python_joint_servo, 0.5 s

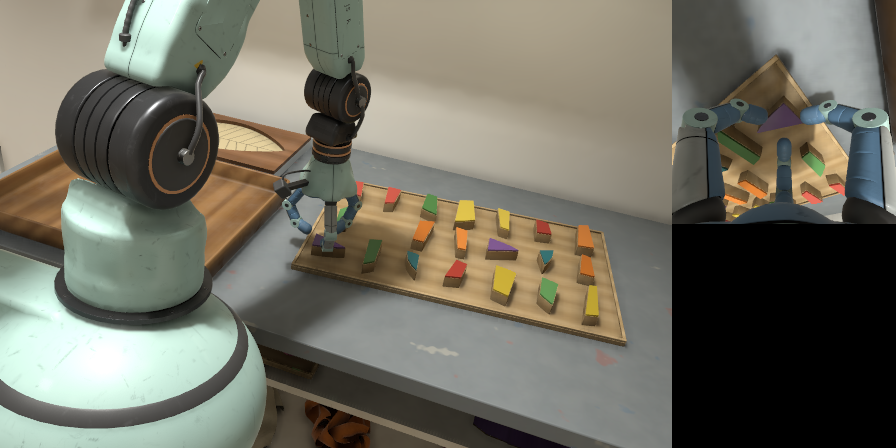R joints 14 27 132 8 14 -51, 327 -88 35, 0 0 -100, 87 48 0, 40, tips 0 -28 132, 24 14 132, -24 14 132. Torso joints 278. Base. Camera -524 -368 600, 82 25 -51, 35 -93 10
arm.servo_j([0.245, 0.464, 2.301, 0.141, 0.244, -0.886])
arm.gripper.move(0.040)
arm.move_thumb(0.000, -0.028, 0.132)
arm.move_index(0.024, 0.014, 0.132)
arm.move_middle(-0.024, 0.014, 0.132)
torso.move(0.278)
base.move(0.000, 0.000, 0.000)

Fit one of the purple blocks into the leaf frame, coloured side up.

arm.servo_j([0.244, 0.502, 2.298, 0.163, 0.211, -0.907])
arm.gripper.move(0.031)
arm.move_thumb(0.000, -0.025, 0.132)
arm.move_index(0.021, 0.012, 0.131)
arm.move_middle(-0.021, 0.011, 0.131)
